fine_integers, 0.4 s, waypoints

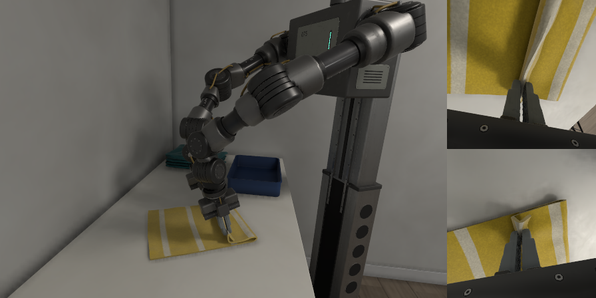R 473 -76 40, -27 0 -96, -96 -1 27, 5. L 475 137 40, -27 0 -96, -96 -1 27, 6. Base. Camera 724 817 503, -31 -91 -27, -95 31 3
47267,-7570,3976,20840,-20665,-2819,464,47535,13678,4020,20837,-20637,-2884,571,0,0,0

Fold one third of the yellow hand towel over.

47606,-7560,3873,20801,-20627,-2888,4464,47926,13654,3897,20843,-20641,-2889,4571,0,0,-1
